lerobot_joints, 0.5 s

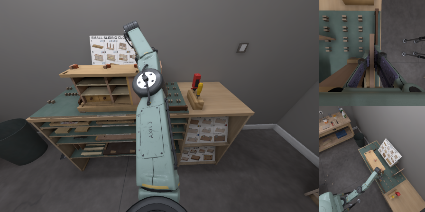R joints 5 119 -104 25 -86 116 103, 869 5 259, -1 -34 -94, -100 2 0, 9. Torso joints 617. Base. Camera 243 -5 511, 80 -4 -60, -6 -100 0
{"j1.pos": 5.4, "j2.pos": 118.6, "j3.pos": -103.7, "j4.pos": 24.5, "j5.pos": -86.1, "j6.pos": 116.4, "j7.pos": 102.7, "grip.pos": 8, "t1.pos": 617.5, "forward.pos": 0.0, "left.pos": 0.0, "turn_left.pos": 0.0}

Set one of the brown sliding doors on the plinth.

{"j1.pos": -0.2, "j2.pos": 118.4, "j3.pos": -109.8, "j4.pos": 18.5, "j5.pos": -83.0, "j6.pos": 116.3, "j7.pos": 101.5, "grip.pos": 0, "t1.pos": 617.6, "forward.pos": 0.0, "left.pos": 0.0, "turn_left.pos": 0.0}
